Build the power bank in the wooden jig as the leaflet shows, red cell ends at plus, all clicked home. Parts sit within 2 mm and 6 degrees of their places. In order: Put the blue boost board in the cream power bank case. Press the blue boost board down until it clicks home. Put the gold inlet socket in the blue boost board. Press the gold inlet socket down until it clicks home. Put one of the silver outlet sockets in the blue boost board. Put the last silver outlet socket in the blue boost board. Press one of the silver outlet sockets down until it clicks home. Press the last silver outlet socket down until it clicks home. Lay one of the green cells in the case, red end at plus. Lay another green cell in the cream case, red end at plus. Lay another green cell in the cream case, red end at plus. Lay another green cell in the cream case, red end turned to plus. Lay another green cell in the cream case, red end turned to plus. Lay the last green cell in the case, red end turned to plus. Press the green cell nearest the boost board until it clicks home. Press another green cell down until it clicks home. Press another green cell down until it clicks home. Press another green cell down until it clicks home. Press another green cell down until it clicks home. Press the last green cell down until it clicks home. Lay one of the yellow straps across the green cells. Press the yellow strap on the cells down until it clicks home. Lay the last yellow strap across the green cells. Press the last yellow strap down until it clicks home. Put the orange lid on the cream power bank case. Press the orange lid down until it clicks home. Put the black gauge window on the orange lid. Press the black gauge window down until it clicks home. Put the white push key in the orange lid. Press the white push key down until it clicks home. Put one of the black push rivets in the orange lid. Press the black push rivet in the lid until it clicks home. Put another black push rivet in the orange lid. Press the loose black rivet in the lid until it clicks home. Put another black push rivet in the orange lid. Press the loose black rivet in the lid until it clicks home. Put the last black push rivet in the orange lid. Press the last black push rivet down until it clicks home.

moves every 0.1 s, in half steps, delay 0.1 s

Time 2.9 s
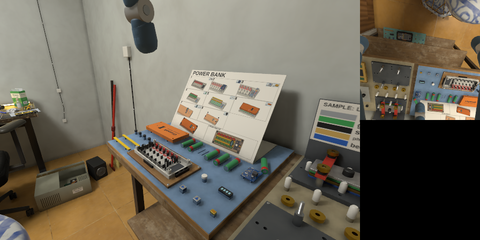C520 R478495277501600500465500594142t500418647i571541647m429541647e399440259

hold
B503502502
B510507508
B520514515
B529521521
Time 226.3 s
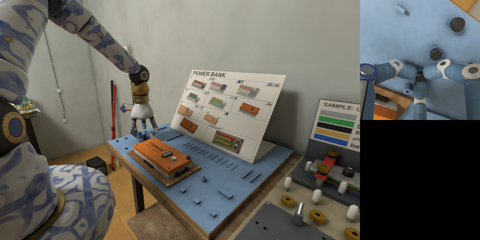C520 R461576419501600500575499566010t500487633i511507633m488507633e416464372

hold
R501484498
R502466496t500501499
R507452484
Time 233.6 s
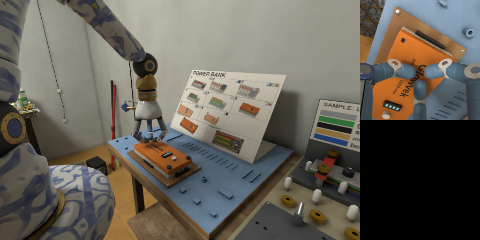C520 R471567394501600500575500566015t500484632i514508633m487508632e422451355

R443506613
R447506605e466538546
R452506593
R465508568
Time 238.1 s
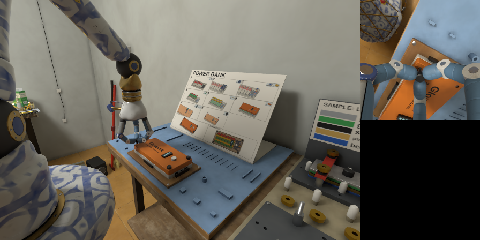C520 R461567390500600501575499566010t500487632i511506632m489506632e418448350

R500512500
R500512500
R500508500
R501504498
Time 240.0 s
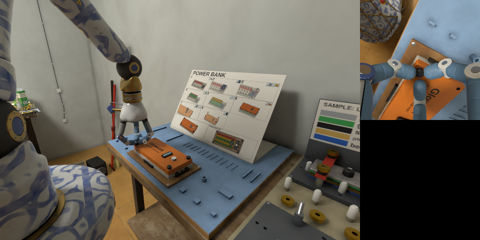C520 R461567390500600501575499566013t500486632i513507632m487507632e418447349

Rt500505500i496497500m504498500
Rt500505500i495497500m504498500
Rt500505500i495497500m504498500
R500502500t500505500i495498500m504498500
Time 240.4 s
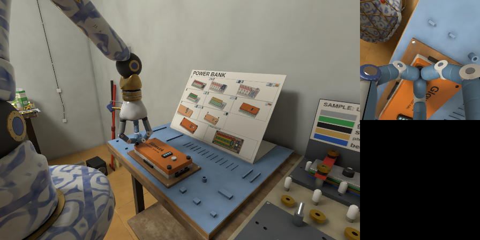C520 R461567390500600501575499566003t500491633i508505633m491505633e418447349

R500508500i496498499m505497500
R500514500t500503498i496498497m503498498
R500518500t500508494i489493491m509494492
R500522500t500517486i478487478m520488479
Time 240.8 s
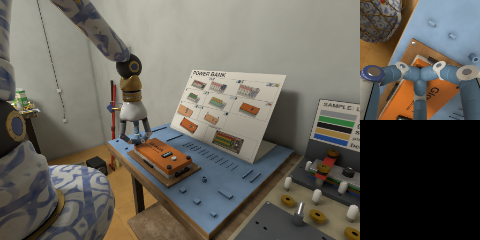C520 R461567390500600501576499566000t500493634i507505634m493504634e418448350

R500522500t500525477i470482464m528483465
Ri471482464m529484465
Ri471482465m529484466
hold
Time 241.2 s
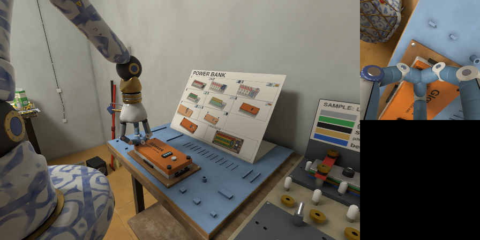C520 R460568390500600501575499566000t500496631i505504631m494504631e418448351

R501514498t500523480i472482466m528484467
R500502500t500516486i478486476m522487477
R500490504t500505496i491493492m510494492
R492486527t500491501i506502500m495502500
R485486554t500495501i504500501m498501501
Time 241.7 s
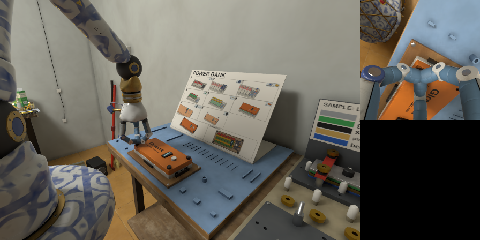C520 R461567391500600501575499566000t500495631i505504632m494504631e418448350

R478496584t500491502i508503501m493504501e474528548
R473504604t500496501i504502501m497502501e471540561
R468508611t500492501i507504501m493505501e476546564
R469508609t500494500i506504500m494504500e482548560
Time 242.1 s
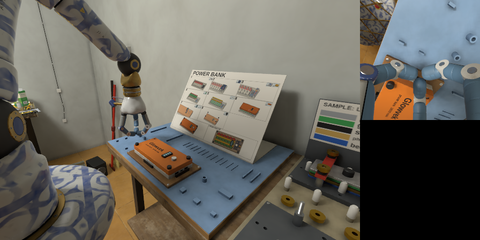C520 R455567410501600500575500566011t500486633i512506632m488506632e412456362

R473508600m495503500e487546553
R477508586e490544546
R483510563
R489512539
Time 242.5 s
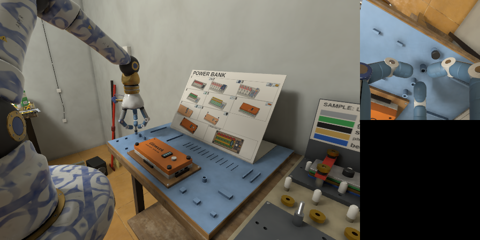C520 R450568430500600500575500566022t500481633i517510632m483510632e410466372

R496508518
hold
hold
hold
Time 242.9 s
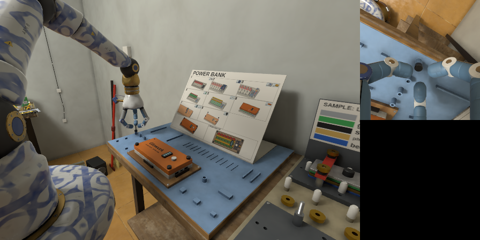C520 R449570434500600500575499566023t500481633i517510632m483510632e410467374

R501512498
R501524498
R501528498
R502524496
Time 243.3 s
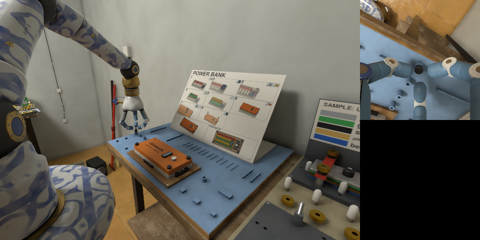C520 R449573433500600501575499566023t500481633i517510632m483510632e410469375

R501514498
hold
hold
Rt500503500i498499500m502499500
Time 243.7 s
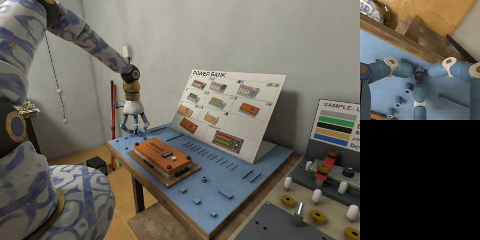C520 R449576433500600501575499566023t500481633i517510632m483510632e410469376

Rt500506500i496498500m504498500
hold
Rt500505500i496498500m504498500
Rt500503500i496497500m504498500
Rt500499500i496497500m504498500
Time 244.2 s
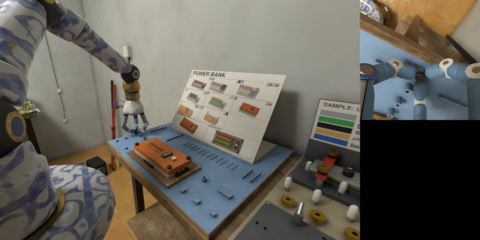C520 R449576433500600501575499566013t500487633i513508632m487508632e410469376

Rt500500499i498499499m502499499
Rt500502498i498499498m502499498
Rt500504498i497499498m503498498
Rt500503499i498499499m502498499
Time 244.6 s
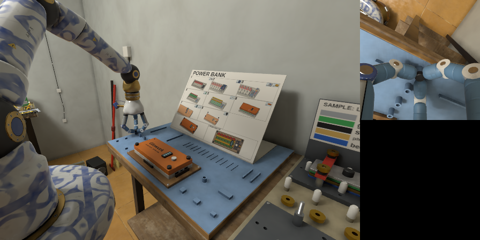C520 R449576433500600501575499566010t500487632i511506632m489507632e410469376

hold
hold
R500484500
R504468495
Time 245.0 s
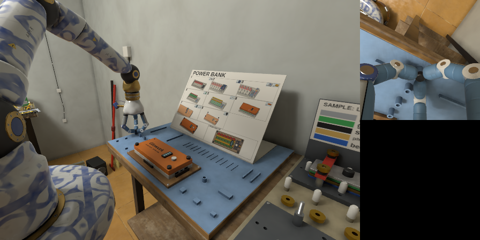C520 R449575433500600501575499566010t500488632i511507632m489506633e410469375

R522462470
R545464443
R566470420
R577478405i498498498m503498498e533460460
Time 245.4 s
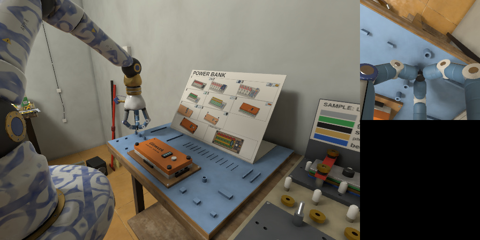C520 R455568425500600501575499566010t500488632i511507632m489506633e415460368

R578482403i497498498m503498497e532464462
R570484411e533470466
R553494434e527482479
R534506458e517494492
